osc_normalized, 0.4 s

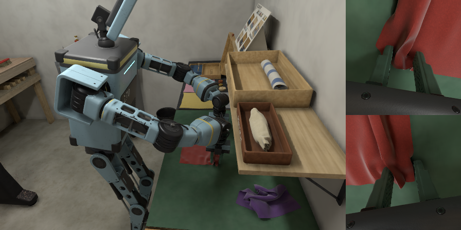R 500 -85 20, -9 1 -100, 100 -3 -9, 30. L 512 159 21, -8 0 -100, -99 6 8, 30. Base. Camera 463 -976 833, -15 84 -52, 99 13 -8

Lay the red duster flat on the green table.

[0.080, -0.008, 0.000, 0.002, 0.020, 0.001, 0.27, 0.083, -0.004, 0.000, 0.002, 0.019, -0.001, 0.26, 0.000, 0.000, 0.000]
